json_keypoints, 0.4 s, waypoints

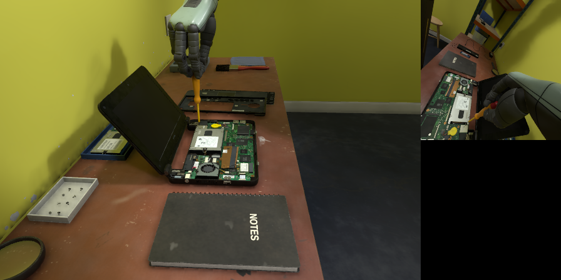R 375 504 169, -5 6 -100, -92 39 7, 4, tips 20 44 148, 31 66 149, 8 69 150, -14 52 67. Camera -289 379 359, 86 13 -49, 13 -99 -4
{"arm": {"points": [381.3, 497.3, 288.8, 386.1, 499.3, 168.3, 363.9, 508.8, 170.0], "thumb": [19.9, 44.3, 148.2], "index": [31.2, 66.1, 149.4], "middle": [8.0, 69.1, 149.9], "ring": [-13.5, 51.8, 67.4]}}

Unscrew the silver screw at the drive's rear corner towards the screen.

{"arm": {"points": [376.7, 495.7, 288.6, 379.5, 496.8, 168.2, 366.4, 511.8, 169.7], "thumb": [20.9, 61.4, 142.0], "index": [28.2, 56.1, 145.4], "middle": [8.1, 60.1, 145.9], "ring": [-13.5, 51.4, 67.7]}}
